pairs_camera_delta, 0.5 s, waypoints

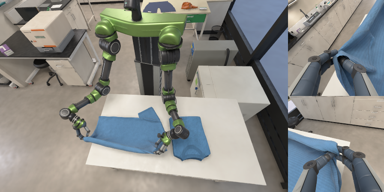R -457 324 997, 30 95 12, -95 31 -7, 0, tips 0 -9 145, 12 5 146, -12 4 146. L 83 386 892, -59 80 6, -33 -30 90, 0, tips 0 4 145, 12 -4 147, -12 -3 147. Base. Camera 1960, -8 -56 -83

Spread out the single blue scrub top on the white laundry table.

R: rotation rx=-0.6 ry=-1.4 rz=+0.3 thumb thumb_x=+0 thumb_y=+30 thumb_z=-19 index index_x=+0 index_y=-24 index_z=-14 middle middle_x=+0 middle_y=-23 middle_z=-14 | L: position x=+0 y=-2 z=+4 rotation rx=-2.1 ry=+2.7 rz=+2.3 thumb thumb_x=+0 thumb_y=-30 thumb_z=-20 index index_x=+0 index_y=+26 index_z=-15 middle middle_x=+0 middle_y=+25 middle_z=-15 | base forward=+0 left=+0 turn_left=+0.0
